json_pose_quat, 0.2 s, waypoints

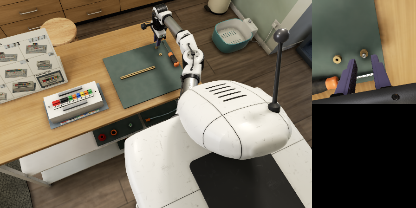R 892 -222 63, 0 0 -100, 100 1 0, 26. Base. Camera 74 230 1118, 38 -24 -89, -40 -91 8
{"arm": {"position": [0.892, -0.222, 0.063], "rotation": [0.000, -0.703, -0.711, 0.000], "gripper": 0.026}, "base": [0.000, 0.000, 0.000]}

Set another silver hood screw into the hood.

{"arm": {"position": [0.893, -0.224, 0.040], "rotation": [0.000, -0.703, -0.711, 0.001]}}
